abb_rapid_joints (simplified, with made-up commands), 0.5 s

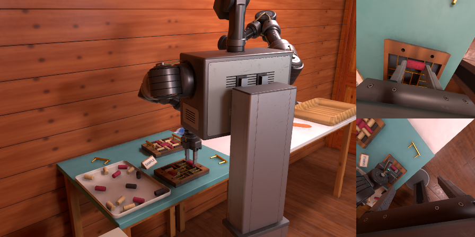R joints 120 26 -113 137 -65 12 -146, 380 -181 352, 0 0 -100, -27 -96 0, 110. L joints 75 -8 -117 78 -63 -9 -78, 434 -26 57, -1 0 -100, -97 -25 1, 47. Torso joints 915. Base. Camera -851 641 766, 86 -40 -32, -43 -90 -1
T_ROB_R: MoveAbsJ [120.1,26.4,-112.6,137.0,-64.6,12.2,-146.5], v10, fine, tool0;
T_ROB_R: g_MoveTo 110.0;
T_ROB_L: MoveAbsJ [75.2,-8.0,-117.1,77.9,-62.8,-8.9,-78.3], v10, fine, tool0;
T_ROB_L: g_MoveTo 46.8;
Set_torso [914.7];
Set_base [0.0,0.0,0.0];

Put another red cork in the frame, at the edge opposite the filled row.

T_ROB_R: MoveAbsJ [120.1,26.4,-112.7,136.9,-64.6,12.3,-146.7], v10, fine, tool0;
T_ROB_L: MoveAbsJ [73.0,-8.5,-118.6,75.1,-60.6,-10.0,-80.3], v40, fine, tool0;
T_ROB_L: g_MoveTo 37.5;
